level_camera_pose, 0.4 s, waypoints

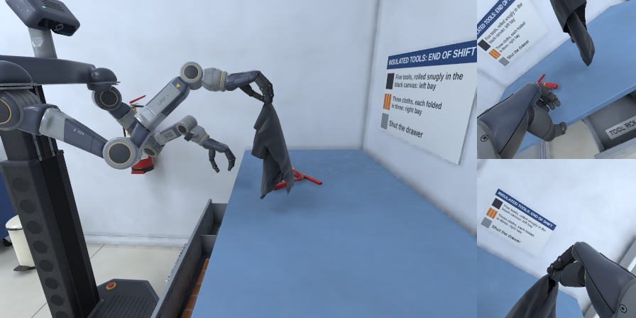R 86 61 809, 67 74 7, 75 -66 -8, 0, tips 14 43 125, 27 48 125, 4 53 127, -13 47 122, -27 49 109. L -77 354 1007, 17 98 -7, -98 18 10, 36, tips 15 -22 124, 21 -72 125, 4 -73 125, -12 -73 122, -27 -75 109. Base. Camera 1282, -1 30 95, 100 4 0
R522515452567574507575434492000t500500500i500500500m500500500r500500500l500500500 L481589502517598493402518510036t500500500i500500500m500500500r500500500l500500500 B500500500

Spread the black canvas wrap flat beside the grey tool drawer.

R519526452561579508579440492000t504528488i493488494m501490495r500501500
